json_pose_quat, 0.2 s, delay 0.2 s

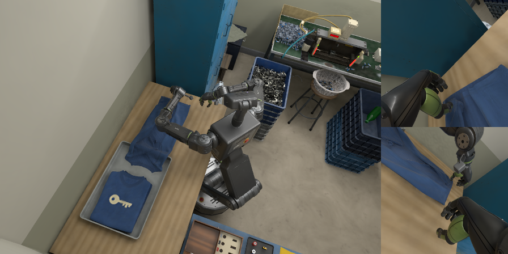R 391 -98 899, -1 0 -100, 82 57 -1, 30, tips 14 24 124, 21 69 125, 4 69 125, -13 70 121, -27 72 109. L 607 45 875, 26 26 -93, -70 71 0, 34, tips 15 -22 124, 21 -72 125, 4 -71 125, -13 -72 122, -28 -74 110. Base. Camera -442 823 2490, 39 -37 -84, -58 -81 9
{"right": {"position": [0.391, -0.098, 0.899], "rotation": [0.005, -0.464, -0.886, 0.000], "gripper": 0.030, "thumb": [0.014, 0.024, 0.124], "index": [0.021, 0.069, 0.125], "middle": [0.004, 0.069, 0.125], "ring": [-0.013, 0.070, 0.121], "little": [-0.027, 0.072, 0.109]}, "left": {"position": [0.607, 0.045, 0.875], "rotation": [0.172, -0.373, 0.909, 0.070], "gripper": 0.034, "thumb": [0.015, -0.022, 0.124], "index": [0.021, -0.072, 0.125], "middle": [0.004, -0.071, 0.125], "ring": [-0.013, -0.072, 0.122], "little": [-0.028, -0.074, 0.110]}, "base": [0.000, 0.000, 0.000]}

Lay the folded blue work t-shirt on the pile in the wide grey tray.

{"right": {"position": [0.396, -0.097, 0.902], "rotation": [0.005, -0.472, -0.882, 0.000], "thumb": [0.015, 0.024, 0.125]}, "left": {"position": [0.602, 0.049, 0.883], "rotation": [0.151, -0.399, 0.902, 0.058], "thumb": [0.015, -0.023, 0.124], "middle": [0.004, -0.072, 0.125], "ring": [-0.013, -0.070, 0.122], "little": [-0.028, -0.072, 0.110]}}
